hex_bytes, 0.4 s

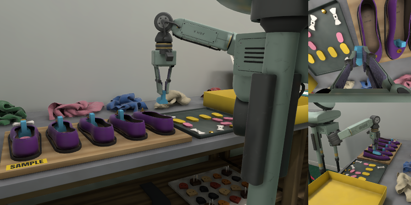R 37 146 942, 0 100 1, -97 0 -23, 15. Base. Camera 1131, 0 21 98, 100 -1 0

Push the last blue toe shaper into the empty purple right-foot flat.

A009A786F7FB7F8524EC6800800800
